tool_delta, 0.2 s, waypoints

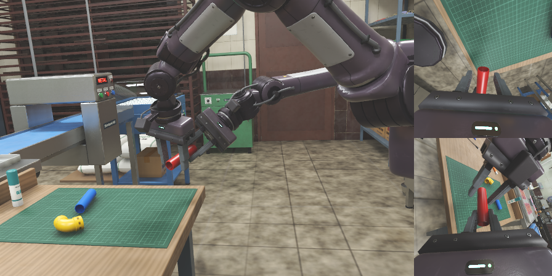R -62 228 840, -76 49 -42, -62 -74 26, 24. L -93 235 792, 3 96 29, -83 -14 54, 50. Camera 340, -1 22 97, 100 6 0

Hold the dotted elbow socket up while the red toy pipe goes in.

R500500500500500500476 L503502475500500499500
